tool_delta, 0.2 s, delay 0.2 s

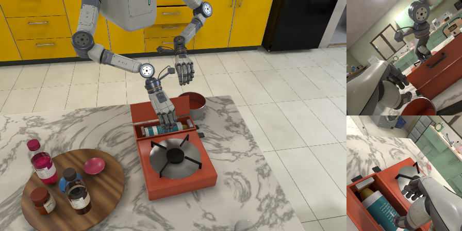R -12 723 794, 3 100 0, 57 -2 -82, 52, tips 15 13 125, 21 81 126, 4 79 126, -13 80 122, -27 81 109. L 51 670 1004, 8 80 -59, -9 60 80, 13, tips 15 -32 124, 21 -61 125, 4 -59 125, -13 -59 121, -28 -61 109. Camera 845, 1 66 75, 100 -2 0

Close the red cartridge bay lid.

R488517505500495454485t500505500i500491500m500490500r500491500l500491500 L529489544506496495488t500495500i500508500m500508500r500508500l500508500
